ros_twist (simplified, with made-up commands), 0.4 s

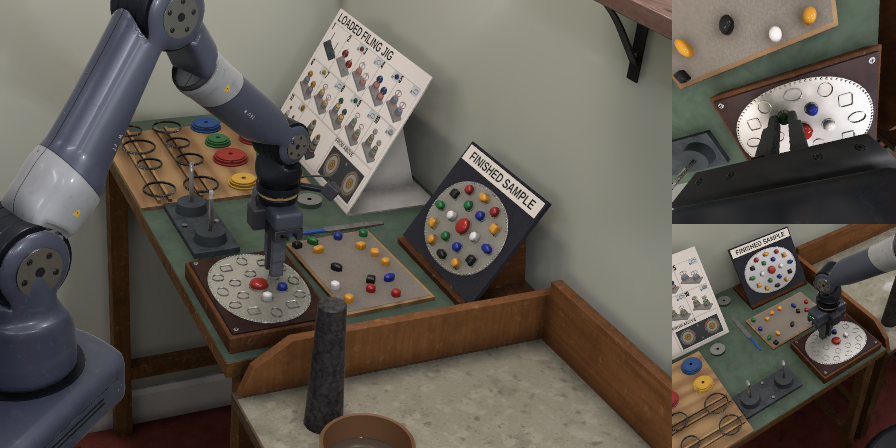R 488 -169 59, 0 0 -100, -69 -72 0, 14. Camera -943 -818 972, 83 32 -47, 39 -92 7

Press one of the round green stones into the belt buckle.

twist: {linear: {x: -0.003, y: 0.000, z: -0.023}, angular: {x: 0.00, y: 0.00, z: 0.00}}
gripper: {position: 0.000}
